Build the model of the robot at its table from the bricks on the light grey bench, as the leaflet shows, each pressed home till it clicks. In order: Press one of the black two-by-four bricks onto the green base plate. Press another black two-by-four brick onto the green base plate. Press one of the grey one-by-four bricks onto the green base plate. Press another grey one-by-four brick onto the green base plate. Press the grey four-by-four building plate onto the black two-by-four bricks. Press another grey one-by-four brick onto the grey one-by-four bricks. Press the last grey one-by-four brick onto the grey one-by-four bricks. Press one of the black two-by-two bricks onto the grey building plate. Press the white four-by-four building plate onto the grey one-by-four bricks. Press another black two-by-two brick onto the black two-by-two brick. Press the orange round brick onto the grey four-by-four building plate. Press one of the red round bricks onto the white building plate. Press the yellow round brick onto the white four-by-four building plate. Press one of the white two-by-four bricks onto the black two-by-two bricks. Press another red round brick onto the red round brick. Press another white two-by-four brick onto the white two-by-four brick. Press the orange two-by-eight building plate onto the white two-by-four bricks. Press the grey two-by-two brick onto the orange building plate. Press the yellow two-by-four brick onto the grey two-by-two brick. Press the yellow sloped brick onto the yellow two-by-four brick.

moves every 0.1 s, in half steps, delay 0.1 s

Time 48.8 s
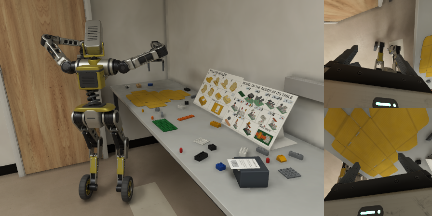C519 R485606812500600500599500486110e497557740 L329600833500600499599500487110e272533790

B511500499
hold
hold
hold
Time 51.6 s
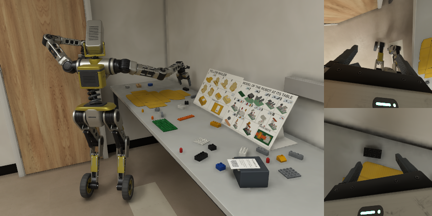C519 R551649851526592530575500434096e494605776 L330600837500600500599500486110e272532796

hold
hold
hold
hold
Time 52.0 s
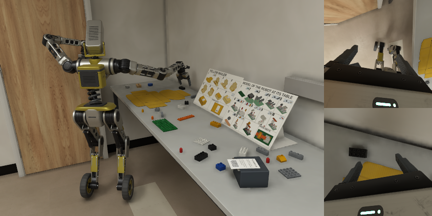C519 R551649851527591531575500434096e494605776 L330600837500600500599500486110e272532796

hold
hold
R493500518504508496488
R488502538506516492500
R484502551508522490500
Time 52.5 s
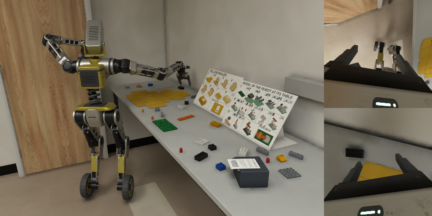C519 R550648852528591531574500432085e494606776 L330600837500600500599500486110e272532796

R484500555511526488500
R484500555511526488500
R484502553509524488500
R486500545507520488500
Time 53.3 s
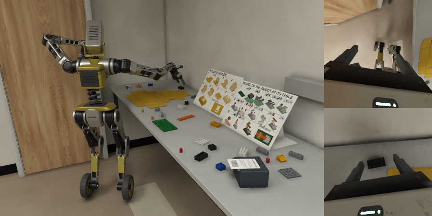C519 R544649872549582529551500414084e485608791 L330600837500600500599500486110e272532796

hold
hold
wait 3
R500502498
hold
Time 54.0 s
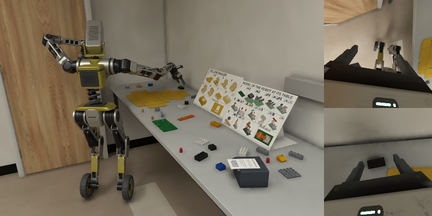C519 R544649871549582529551500414084e485608790 L330600837500600500599500486110e272532796

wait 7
R500500502
hold
hold
hold
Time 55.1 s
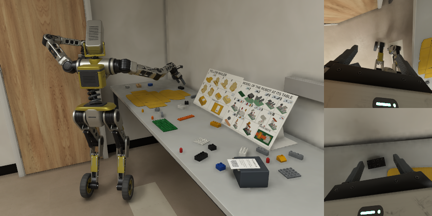C519 R544649871549582529551500414084e485608791 L330600837500600500599500486110e272532796

R496514510
R491530518
R489540516
R494540508
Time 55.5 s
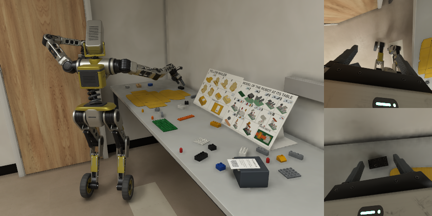C519 R543653874549582529551500414084e484608793 L330600837500600500599500486110e272532796

R498534502
R500524502
R500514500
R500504500
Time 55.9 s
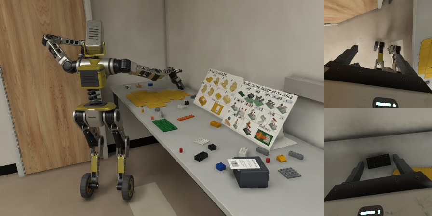C519 R542660874549582529551500414084e481610795 L330600837500600500599500486110e272532796

hold
R500498500502500500460
R500500500502500500460
R500502500500500500460
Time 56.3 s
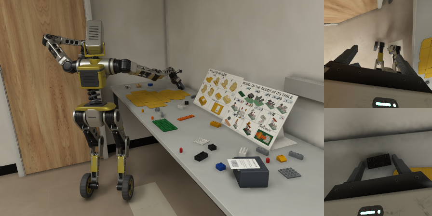C519 R542660874549582530551501414064e481610794 L330600837500600500599500486110e272532796

R500500500498500500490
R500500500500500500490
R500502500500500500490
hold
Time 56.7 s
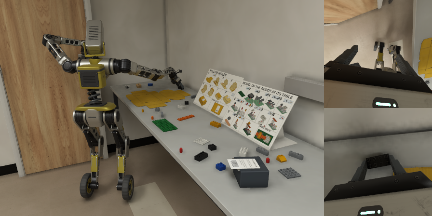C519 R542660874549582530551500414062e481610794 L330600837500600500599500486110e272532796

hold
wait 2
R494480498500496500500
R484462495500492500500
R460460488500482500500e534510443
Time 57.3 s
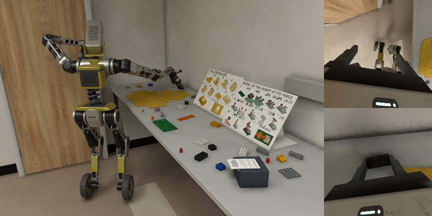C519 R541659874549582530552500415062e482611793 L330600837500600500599500486110e272532796

R437472481500472500500
R423480479500468502500
R417482478500466502500
R415486476500466500500
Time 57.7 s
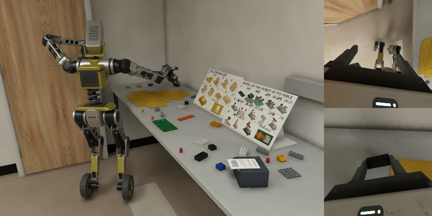C519 R530652870543582538566500425062e490614779 L330600837500600500599500486110e272533796

R415486476500466500500
R415488476500466502500
R415488476500466502500
R423490479500470502500
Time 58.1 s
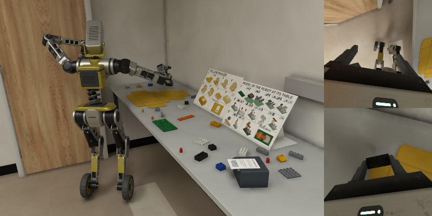C519 R511649865532581548583500444062e494613767 L330600837500600500599500486110e272533796

R435492481498474500500
R460494488500484500500
hold
R498500502
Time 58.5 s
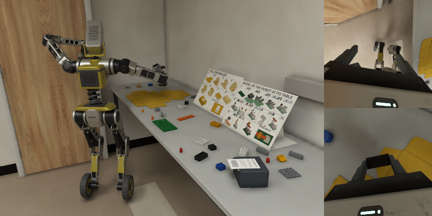C519 R498647860523582553592500460062e497611760 L330600837500600500599500486110e272533796

R500500502
hold
B496500501
B489500502
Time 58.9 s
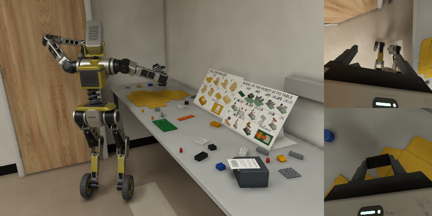C519 R498647860523582553592500460062e497611760 L330600837500600500599500486110e272533796

B480500502
B472500503
B464500505
B457500506
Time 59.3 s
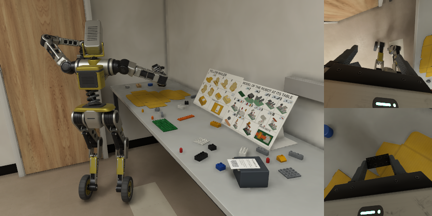C519 R496647854522582553592500461062e496611754 L329600830500600499599500487110e271533787

B450500507
B444499508
B439499508
B436499509
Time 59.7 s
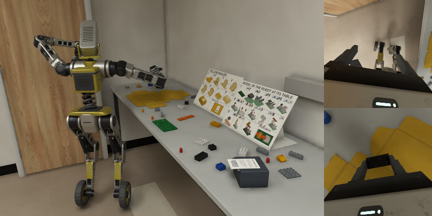C519 R491647835521582554593500463062e492611735 L324600808500600499599500489110e267533764

B433500509
B431500510
B430499510
B430499510
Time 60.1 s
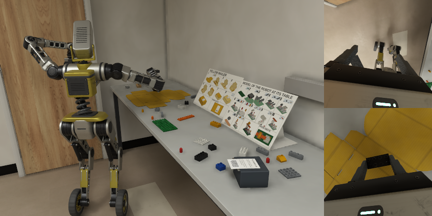C519 R484647810520582554594500465062e489611710 L318600777500600500600500492110e263533733

B430499509
B432500509
B436500509
B440500509
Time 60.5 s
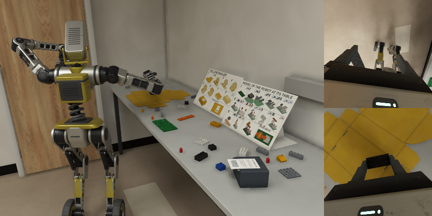C519 R479647783518582555595500468062e486611683 L314600745500600500600500495110e260533699

B445499508
B451499507
B458500505
B465500504
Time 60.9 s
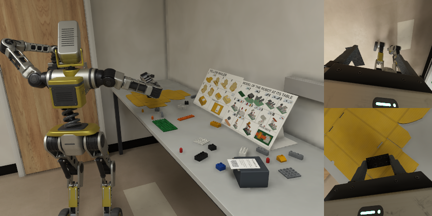C519 R475647761517582555596500470062e484611662 L311599720500600500600500497110e258533672

B472500504
B480500503
B489500502
B497500500
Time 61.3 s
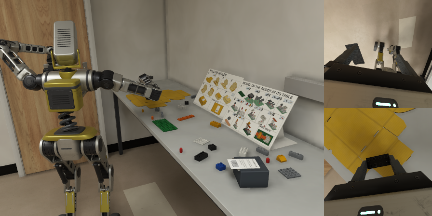C519 R473647749516582556596500472062e484611650 L309599706500600500600500498110e257533659

B501500495
B504500489
B505500482
B507500476
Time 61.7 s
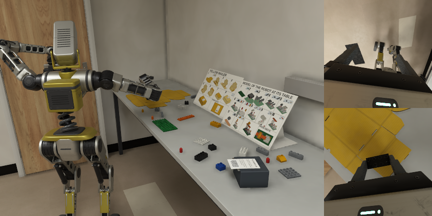C519 R474647748517582555595500470062e484611649 L310600707500600500600500497110e257533660

B509500470
R502500498 L502500500 B511499464
B513499458
B514499452
